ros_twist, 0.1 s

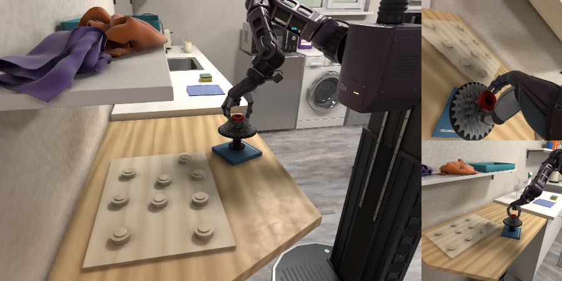R 420 -98 1017, 1 0 -100, 100 5 1, 47, tips 12 9 104, 20 69 105, 5 69 105, -8 33 54, -18 34 48. Base. Camera 643 704 1335, -15 -89 -44, -99 17 0

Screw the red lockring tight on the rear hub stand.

twist: {linear: {x: -0.008, y: -0.011, z: -0.007}, angular: {x: -0.06, y: 0.04, z: 1.97}}
gripper: {position: 0.047}
thumb: {thumb_x: 0.000, thumb_y: 0.000, thumb_z: 0.000}
index: {index_x: 0.000, index_y: 0.000, index_z: 0.000}
middle: {middle_x: 0.000, middle_y: 0.000, middle_z: 0.000}
ring: {ring_x: 0.000, ring_y: 0.005, ring_z: 0.012}
little: {little_x: 0.011, little_y: -0.011, little_z: 0.016}
cmd_vel: {linear: {x: 0.000, y: 0.000}, angular: {z: 0.00}}
